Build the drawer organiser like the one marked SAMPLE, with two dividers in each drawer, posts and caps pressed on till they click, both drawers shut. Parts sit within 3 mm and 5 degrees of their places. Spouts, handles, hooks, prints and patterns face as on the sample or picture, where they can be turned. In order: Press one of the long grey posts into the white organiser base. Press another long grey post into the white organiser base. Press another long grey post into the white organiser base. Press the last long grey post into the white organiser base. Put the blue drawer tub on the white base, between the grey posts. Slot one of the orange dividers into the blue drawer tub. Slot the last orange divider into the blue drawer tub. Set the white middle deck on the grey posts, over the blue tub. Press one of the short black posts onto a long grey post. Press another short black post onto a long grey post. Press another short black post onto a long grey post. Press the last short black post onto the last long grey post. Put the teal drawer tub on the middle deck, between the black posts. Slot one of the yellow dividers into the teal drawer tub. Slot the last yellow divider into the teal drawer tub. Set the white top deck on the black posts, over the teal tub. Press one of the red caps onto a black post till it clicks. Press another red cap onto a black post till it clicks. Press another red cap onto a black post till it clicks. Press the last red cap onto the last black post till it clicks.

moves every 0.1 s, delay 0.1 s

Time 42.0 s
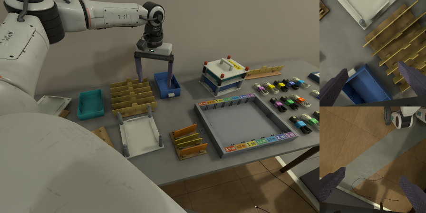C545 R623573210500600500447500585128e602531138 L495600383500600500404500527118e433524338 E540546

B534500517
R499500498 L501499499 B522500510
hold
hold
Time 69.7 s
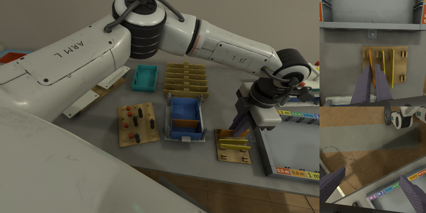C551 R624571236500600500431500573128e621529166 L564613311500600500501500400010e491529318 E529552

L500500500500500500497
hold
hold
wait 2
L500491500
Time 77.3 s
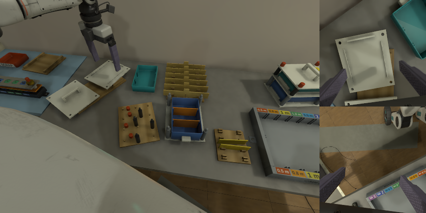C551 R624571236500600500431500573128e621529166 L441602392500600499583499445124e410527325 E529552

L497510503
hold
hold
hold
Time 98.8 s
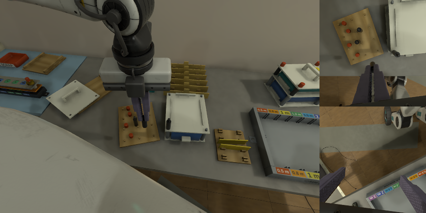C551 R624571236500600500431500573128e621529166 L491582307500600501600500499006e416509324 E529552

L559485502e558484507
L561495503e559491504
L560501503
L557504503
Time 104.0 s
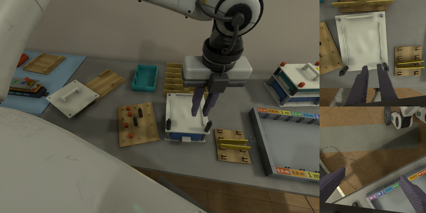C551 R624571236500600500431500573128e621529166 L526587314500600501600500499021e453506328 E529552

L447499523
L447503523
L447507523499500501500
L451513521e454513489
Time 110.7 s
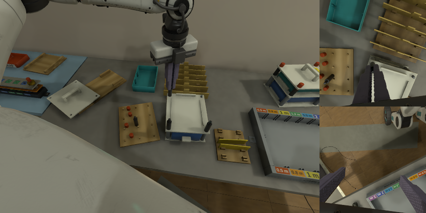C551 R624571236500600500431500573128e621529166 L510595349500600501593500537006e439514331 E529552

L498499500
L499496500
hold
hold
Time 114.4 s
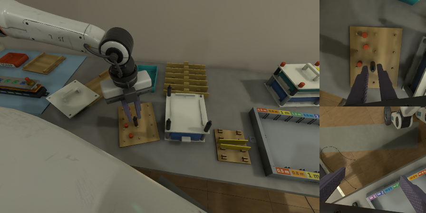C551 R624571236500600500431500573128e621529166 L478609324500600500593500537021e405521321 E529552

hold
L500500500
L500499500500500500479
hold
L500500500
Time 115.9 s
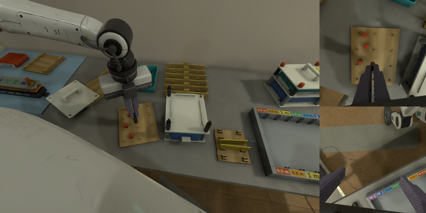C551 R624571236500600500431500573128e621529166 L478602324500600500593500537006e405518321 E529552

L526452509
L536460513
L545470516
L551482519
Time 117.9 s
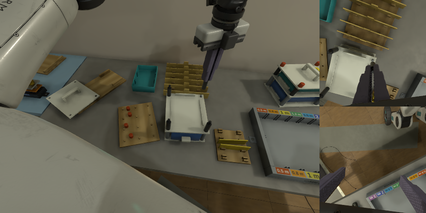C551 R624571236500600500431500573128e621529166 L540585346500600500593500537006e468511326 E529552

L500520500
L500515500
L500511500
L500509500
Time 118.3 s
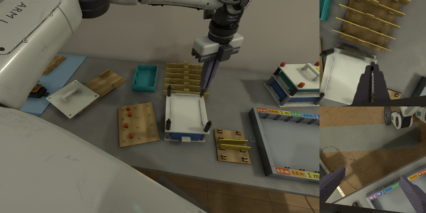C551 R624571236500600500431500573128e621529165 L540592346500600500593500537006e468514327 E529552

L500508500
hold
L500503500
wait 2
L500509500
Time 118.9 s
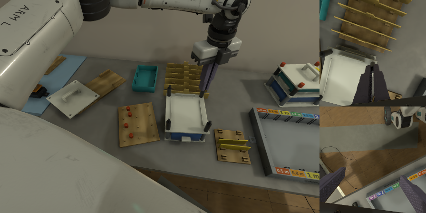C551 R624571236500600500431500573128e621529166 L540594346500600500593500537006e468516327 E529552

L500515500
L500520500
L500524500
L500525500
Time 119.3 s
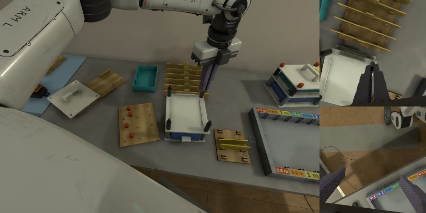C551 R624571236500600500431500573128e621529166 L541595347500600501593499537006e469516328 E529552

hold
hold
L500510501
L500499501
L500496500
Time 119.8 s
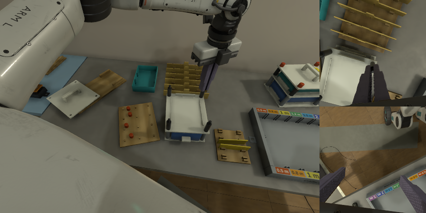C551 R624571236500600500431500573128e621529166 L540595346500600500593500537006e468516328 E529552

hold
hold
hold
hold
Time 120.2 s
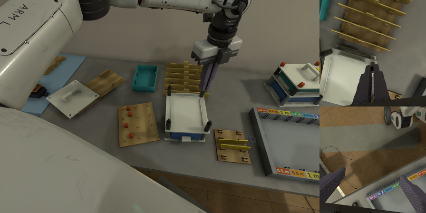C551 R624571236500600500431500573128e621529166 L540594346500600500593499537006e468515327 E529552

L500498500
hold
hold
hold
hold
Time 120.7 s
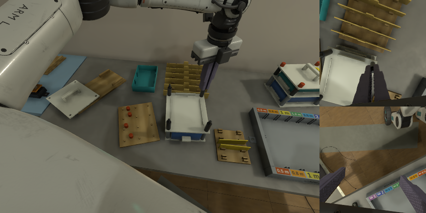C551 R624571236500600500431500573128e621529165 L540594346501600500593499537006e468515327 E529552

hold
hold
hold
hold
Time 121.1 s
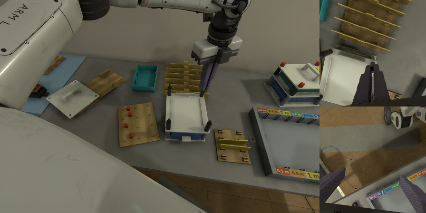C551 R624571236500600500431500573128e621529165 L540594346501600500593499537006e468515327 E529552

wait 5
L500501500
L500503500500499500515
hold
L499501499
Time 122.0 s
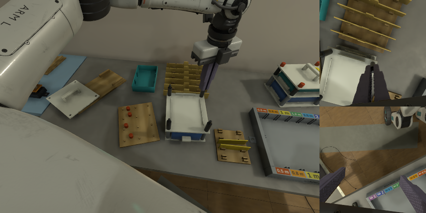C551 R624571236500600500431500573128e621529165 L540594346501600501593499537006e468516327 E529552

hold
L500499500
L499493501
L496487503500501500540
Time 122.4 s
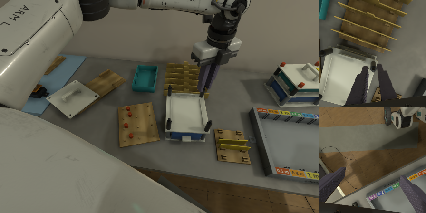C551 R624571236500600500431500573128e621529166 L540595346500600500593499538021e468516327 E529552

L486485510500504500540
L475486518500506500540
L464489527500509500540
L456493532499511501536
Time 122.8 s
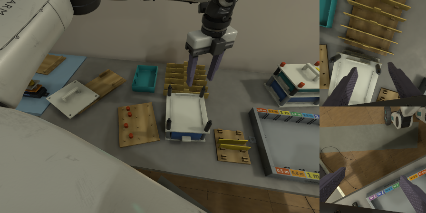C551 R624571236500600500431500573128e621529166 L536589349501600501594499534071e462513328 E529552

L453496534500511501500
L453499535500511500500
L452501535500512500500
L452504535500512501500e476505501
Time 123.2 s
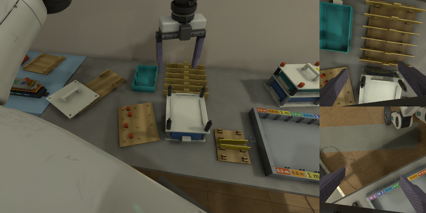C551 R624571236500600500431500573128e621529166 L514586365500600500599500516118e447514331 E529552

L454511534500511501500e480506500
L456518532501510500500
L462527528501509500500
L470535523500508501500
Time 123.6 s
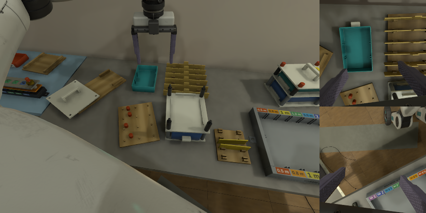C551 R624571236500600500431500573128e621529166 L493591381500600500600500499118e437518331 E529552

L482536514500505501500
L491532507501502500500
L496523503
L499515501
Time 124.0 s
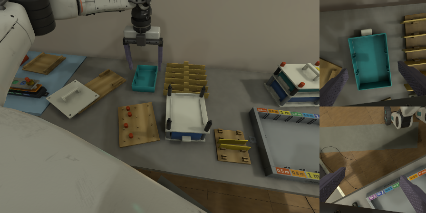C551 R624571236500600500431500573128e621529165 L484606388500600500600500491118e435526332 E529552

L500507500
hold
hold
hold
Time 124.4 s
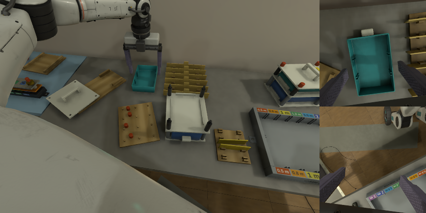C551 R624571236500600500431500573128e621529166 L484610388500600500600500491118e435528332 E529552

hold
L500505500
L500511500
L500516500
L500518500
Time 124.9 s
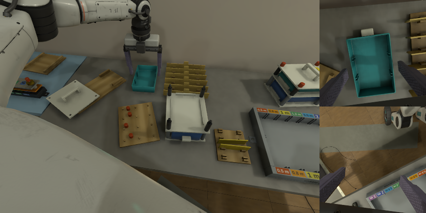C551 R624571236500600500431500573128e621529166 L484611388500600500600500491118e435529332 E529552

L499515500
L499509500
L500504500
hold
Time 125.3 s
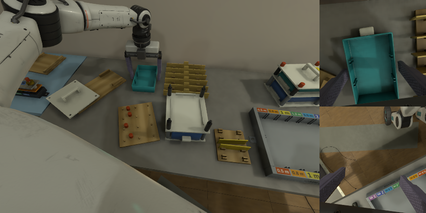C551 R624571236500600500431500573128e621529166 L483618388500600500600500491118e436532333 E529552

hold
L500500500500500500495
hold
hold
L500500500500500500495
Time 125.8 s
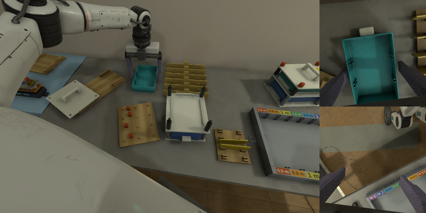C551 R624571236500600500431500573128e621529166 L484619388500600500600500491113e436532333 E529552

hold
L500500500500500500495
hold
L500500500500500500495
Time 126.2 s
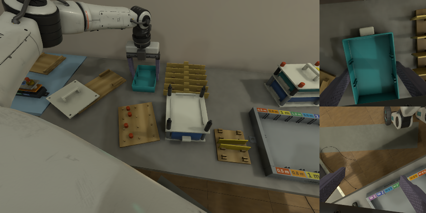C551 R624571236500600500431500573128e621529166 L484619388500600500600500491103e436532333 E529552

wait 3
L500500500500500500495
hold
hold
L500491500
L500479500
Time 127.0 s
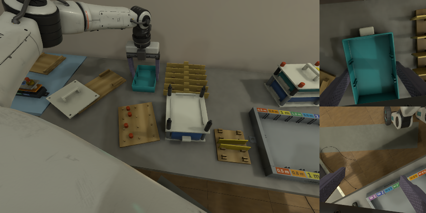C551 R624571236500600500431500573128e621529166 L484619388500600500600500491101e436532333 E529552

L501464499500502500500
L501453496499506500500
L502446492499513500500
L504446487500520500500e493472495
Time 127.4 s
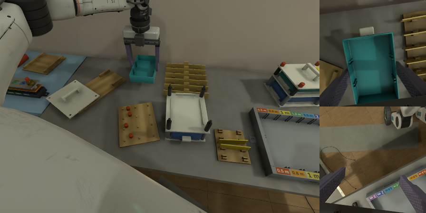C551 R624571236500600500431500573128e621529166 L484601387500600500599500484101e433525332 E529552

L506455482500528501500e494477495
L507467478499534501500e494486496
L508480477499537500500e493492497
L508489476499538500500e492495497
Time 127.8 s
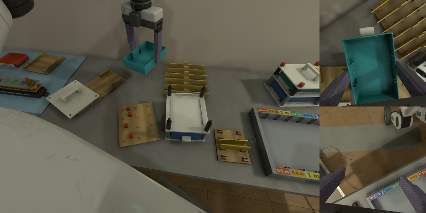C551 R624571236500600500431500573128e621529166 L487583378500600500581500442101e430516330 E529552

L508495476500538500500
L508498476500538500500
L508501476499538500500
L508501476499538500500
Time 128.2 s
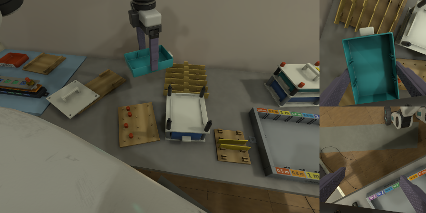C551 R624571236500600500431500573128e621529166 L490581367500600501534501406101e426515329 E529552

L508500476499538500500
L508500476499538500500
L508500476499538500500e498498499
L508500477500538500500e499497499
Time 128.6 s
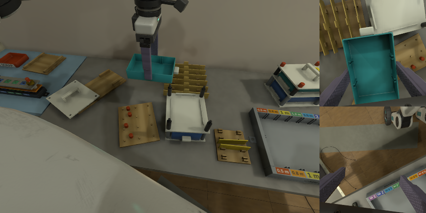C551 R624571236500600500431500573128e621529166 L494581357500600500476500403101e424516328 E529552

L508499476500538500500e501499500
L508500476499538500500e500501500
L508500476499538500500e502502501
L508500476499538500500e502501501
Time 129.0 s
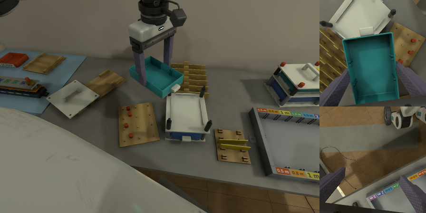C551 R624571236500600500431500573128e621529166 L497581347500600500431500428101e424515328 E529552

L508500477499537500500e503500501
L507500478500536500500e504500501
L506500481500531500500
L505500485499524500500
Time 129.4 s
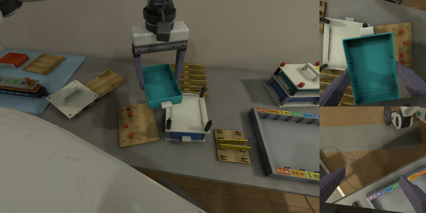C551 R624571236500600500431500573128e621529166 L500581336500600500401500484101e425515329 E529552

L504500490499516500500
L503500493500510500500
L501500497500505500500
hold
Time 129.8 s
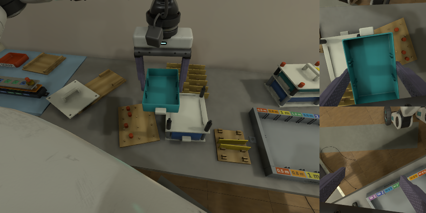C551 R624571236500600500431500573128e621529166 L502581332500600500400500506101e427516329 E529552

hold
hold
L508500498
L516500497
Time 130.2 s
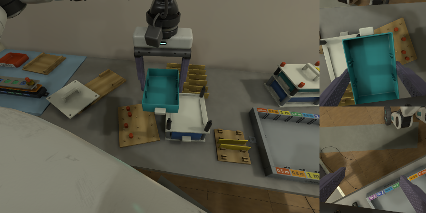C551 R624571236500600500431500573128e621529166 L502581332500600500400500506101e427516329 E529552

L525500495
L530500494
L531501493
L530503494e528497501
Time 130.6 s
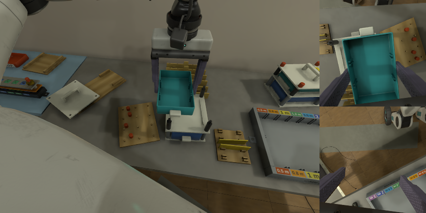C551 R624571236500600500431500573128e621529166 L514581329499600499400499506101e437515331 E529552

L524507495e522498500
L517510497
L509514498
L504517499
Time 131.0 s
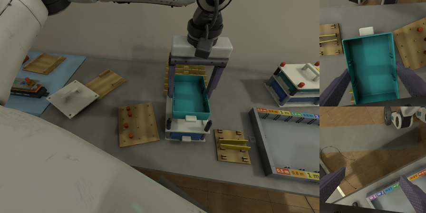C551 R624571236500600500431500573128e621529166 L523585327499600499400499506101e448515331 E529552

L501519500
L500521500500500501500
L500522500501500502500
L500521500501500502500
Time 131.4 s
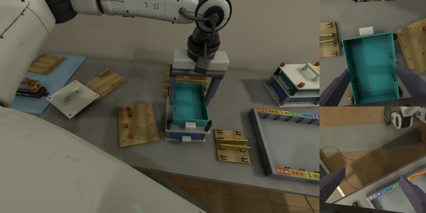C551 R624571236500600500431500573128e621529166 L524594327498600500400499506101e450519332 E529552

L499517500500500501500
L500512500
L501506501500500500500
L502502501
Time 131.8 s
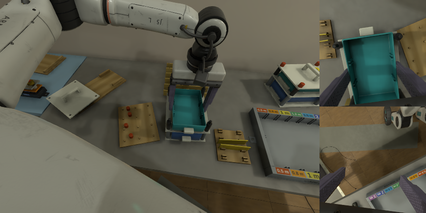C551 R624571236500600500431500573128e621529165 L524601327497600500400497506101e451523332 E529552

L501501501500500499500
L500501501500500497500
L499502500
L499502500500500499500
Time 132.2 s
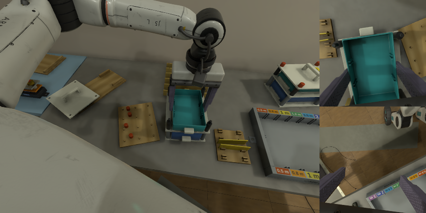C551 R624571236500600500431500573128e621529165 L524601328499600500400499506101e450523332 E529552

hold
L500501500500500500500
hold
hold
L500501500500500500517
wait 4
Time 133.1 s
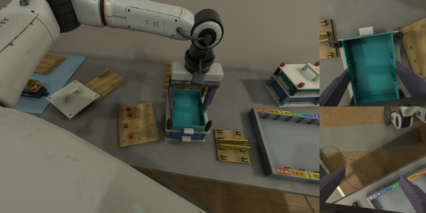C551 R624571236500600500431500573128e621529166 L524602328500600500400500506105e450524332 E529552

hold
L500495500
L500486500
L504478498500495500495
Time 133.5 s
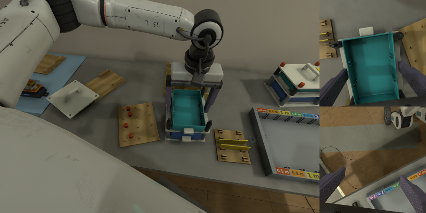C551 R624571236500600500431500573128e621529166 L524602328500600500400500506118e450523332 E529552

L512474493500486500500
L520476488500477500500e520484495
L527483484500469500500e527485493
L530490483500465500500e531489492
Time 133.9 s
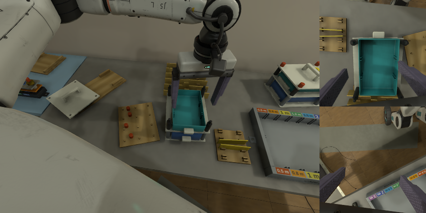C551 R624571236500600500431500573128e621529166 L529591325500600500401500486118e454518331 E529552

L531495482500463500495
L531498482500463499500
L531500481500463499495
L531504482500463500500
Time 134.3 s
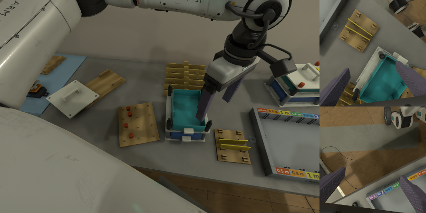C551 R624571236500600500431500573128e621529166 L542588317500600500424500436108e468514327 E529552

L531508482500464500495
L529516482500465499500
L527525484501468499495
L522532488501475499500
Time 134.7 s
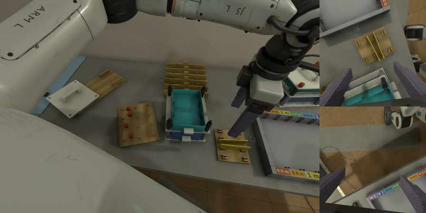C551 R624571236500600500431500573128e621529166 L556592308499600500469500405098e482515321 E529552

L513534492500484499495
L506530496500492499500
L502521499500497500495
L501511500e502501498
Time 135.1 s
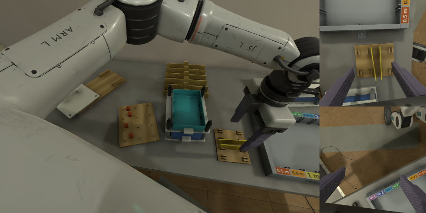C551 R624571236500600500431500573128e621529166 L562606304500600500496500400088e490522317 E529552

L501504500500500499495e499498500
L500500500
L499500500500500500495
hold
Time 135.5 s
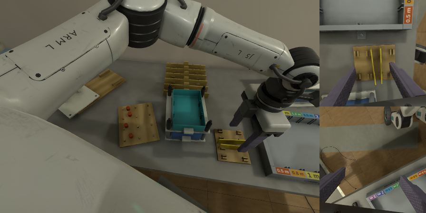C551 R624571236500600500431500573128e621529166 L563609304500600500497500400078e491523317 E529552

L500500500500500500495
hold
L500500500500500500495
hold
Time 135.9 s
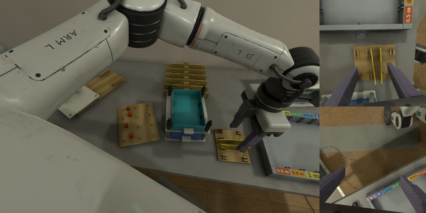C551 R624571236500600500431500573128e621529166 L563609304500600500497500400068e491523317 E529552

L500500500500500500495
hold
L500500500500500500495
hold
